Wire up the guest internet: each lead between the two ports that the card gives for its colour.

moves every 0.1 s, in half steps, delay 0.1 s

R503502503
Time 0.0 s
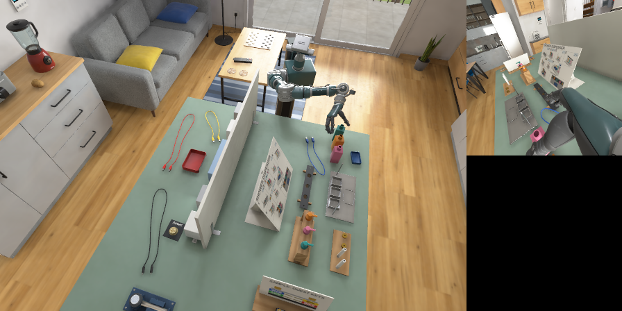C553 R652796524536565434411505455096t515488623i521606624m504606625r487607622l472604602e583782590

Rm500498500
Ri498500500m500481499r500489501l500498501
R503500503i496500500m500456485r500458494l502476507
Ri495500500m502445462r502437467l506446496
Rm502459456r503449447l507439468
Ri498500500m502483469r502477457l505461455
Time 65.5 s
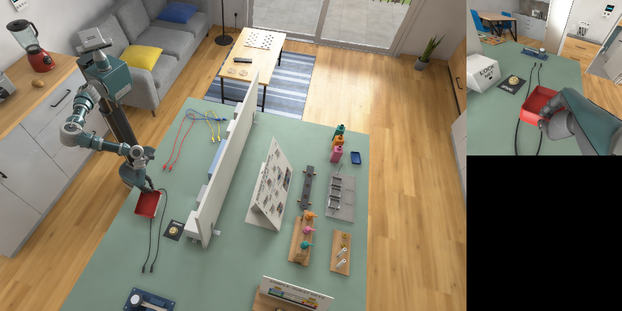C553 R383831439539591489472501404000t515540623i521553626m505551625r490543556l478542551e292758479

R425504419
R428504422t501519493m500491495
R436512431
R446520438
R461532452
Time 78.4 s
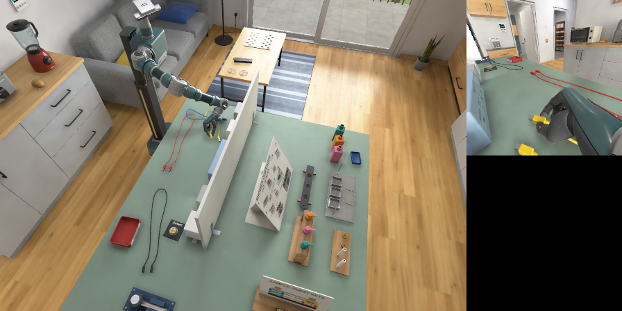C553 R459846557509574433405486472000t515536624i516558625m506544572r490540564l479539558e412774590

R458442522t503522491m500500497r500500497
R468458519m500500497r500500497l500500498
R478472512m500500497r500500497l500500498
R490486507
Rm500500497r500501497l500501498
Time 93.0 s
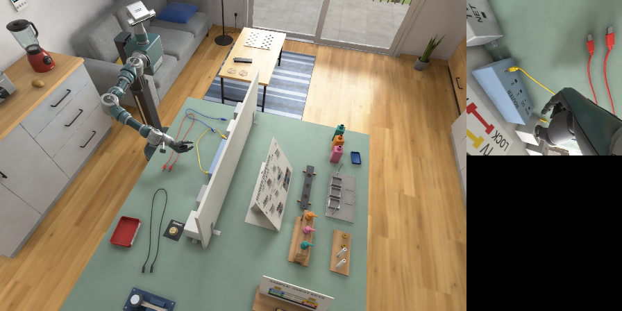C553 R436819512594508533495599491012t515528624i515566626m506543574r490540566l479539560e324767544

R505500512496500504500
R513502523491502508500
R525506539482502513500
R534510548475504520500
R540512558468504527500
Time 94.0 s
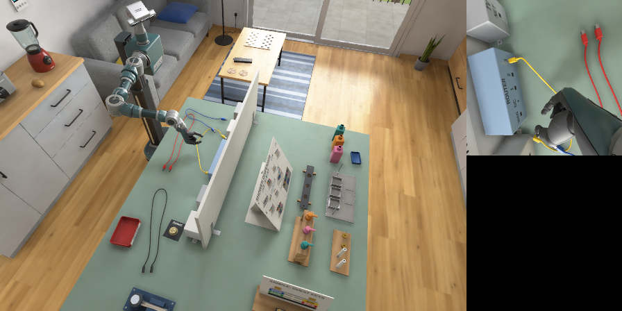C553 R448826530587545519466584457012t515528624i515566626m506543574r490540566l479539560e335768543

R543516561461506531500
R543516561460506534500e614506511
R543518564462506535500e627504522
R543516564462504535500
R543520564462504535500
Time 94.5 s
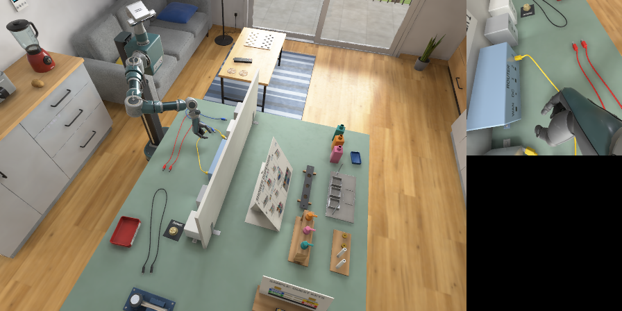C553 R459831544570571496444552436012t515528624i515566626m506543574r490540566l479539560e361770544

R543522564463504534500
R543524564465504535500
R540526561466502537500
R536524557469502534500
R529522549473502527500
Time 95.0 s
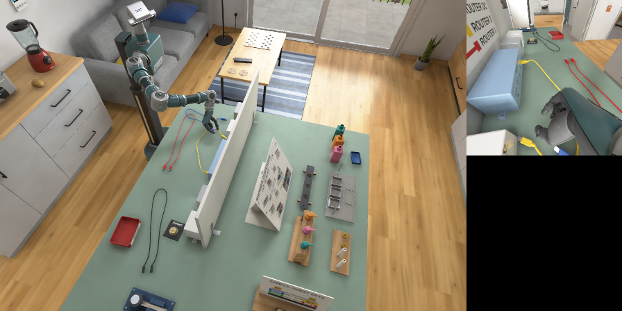C553 R469838558545584469432510427012t515528624i515566626m506543574r490540566l479539560e393774560

R520516536481502520500e561510563
R512510522488500514500e541500544
R507502510494500505500
hold
hold
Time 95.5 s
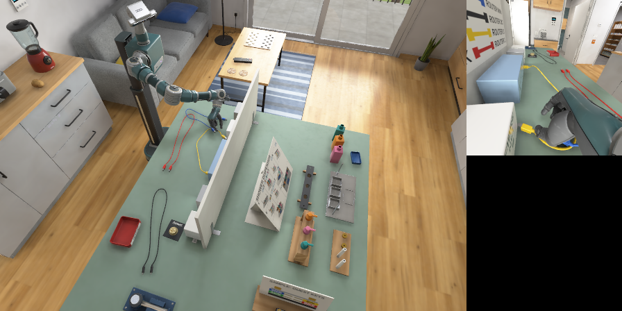C553 R474842565531584456432487428012t515528624i515566626m506543574r490540566l479539560e407776573

hold
R503506500
R509514497499500501500
R517526492
R522534488499498501500
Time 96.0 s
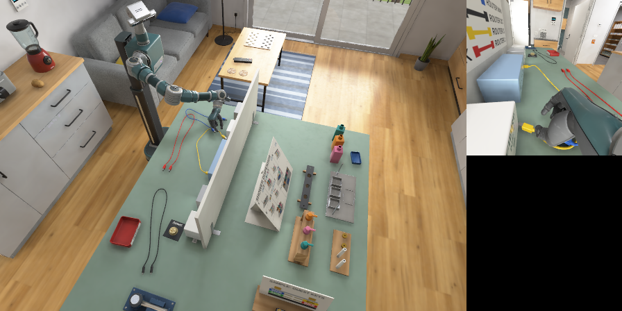C553 R475843565531584456432487428012t515528624i515566626m506543574r490540566l479539560e408777574

R520536487499498501500
R517534489
R510526493
R506522497
R501514499
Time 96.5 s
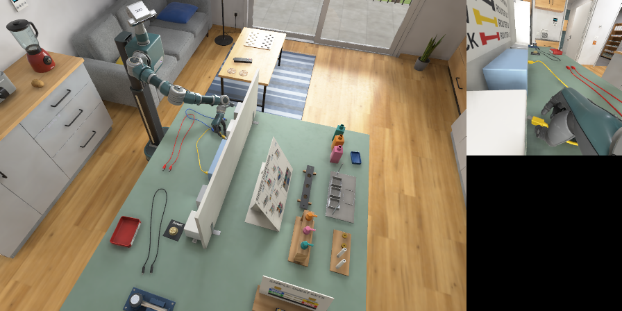C553 R480853562530584455433486428012t515528624i515566626m506543574r490540566l479539560e411783580

R501508499
hold
R499502501
Rt499499500
hold
Rt499502500i500497500
R499500501500500503500t499504500i500495500
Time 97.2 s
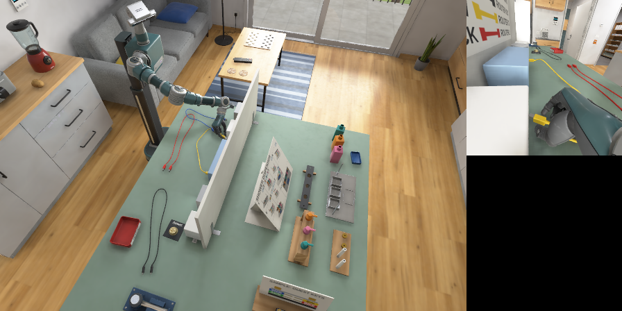C553 R480854561531584455433486427011t516528624i515566626m506543574r490540566l479539560e411783581

Ri500495500
Rt499504500i500494500
R497498503t499504500i501494500
R497494503i501494500
R494486503t499500500i500497499
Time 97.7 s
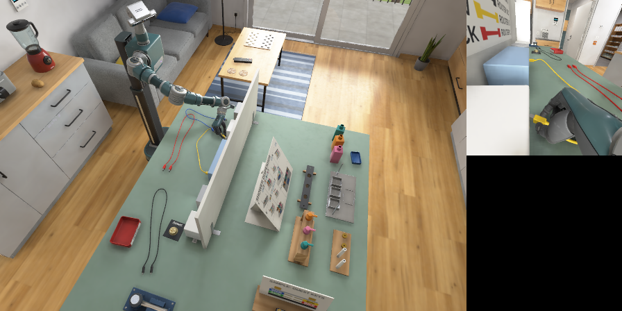C553 R480854561530585456433485427003t516533624i516559626m506543574r490540566l479539560e412783581

R487466507t501509497i502490496m500500499r500500499l500500499
R478446512t502517494i503484493m500500497r500500497l500500497
R465426516t502512496i502490496
R455414520t501512496i501490496m500500497r500500497l501500497e480434461
R453412519t502514495i502487495m500500497r500500497l501500498e486418470
